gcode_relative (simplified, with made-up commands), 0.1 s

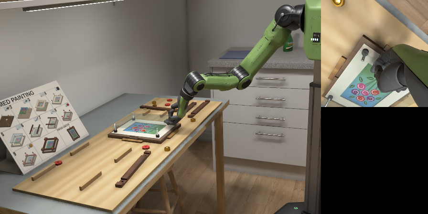R 518 -524 98, 38 -88 -29, -5 29 -96, 0, tips 23 74 103, 25 82 125, 7 83 127, -10 40 66. Base. Camera 1622 694 648, -63 -71 -30, -73 68 -7

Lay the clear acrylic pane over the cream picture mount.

G4 P0
